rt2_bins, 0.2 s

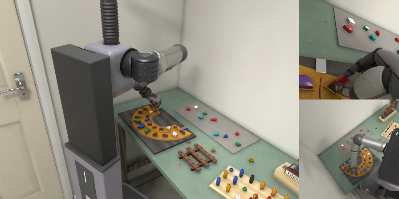R 394 25 814, 21 15 -97, 56 -83 0, 4, tips 13 28 104, 13 52 105, 6 38 53, -8 36 47. Base. Camera -570 -684 1527, 69 54 -49, 62 -78 1

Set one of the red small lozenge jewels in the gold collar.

0 128 128 127 128 128 128 255 128 128 128 128 128 128 128 128 128 128 128 128 128 128 128
